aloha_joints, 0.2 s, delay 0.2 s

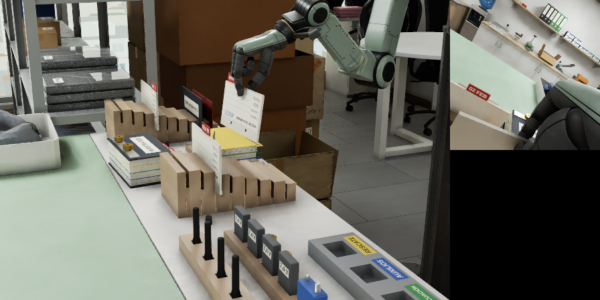R joints -52 12 118 -23 -82 26, 486 412 236, 23 14 -96, 91 33 26, 0, tips 19 48 148, 23 65 149, 8 54 76, -13 51 68. Torso joints 710. Base. Camera 286 1945 583, 15 -94 -31, -99 -16 -1
[-0.912, 0.204, 2.065, -0.398, -1.431, 0.451, 0.00, 0.019, 0.048, 0.148, 0.023, 0.065, 0.149, 0.008, 0.054, 0.076, -0.013, 0.051, 0.068, 0.710, 0.000, 0.000, 0.000]

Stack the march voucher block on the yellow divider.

[-0.771, -0.037, 2.106, -0.291, -0.897, 0.365, 0.00, 0.025, 0.083, 0.129, 0.029, 0.030, 0.130, 0.008, 0.054, 0.076, -0.013, 0.051, 0.068, 0.710, 0.000, 0.000, 0.000]
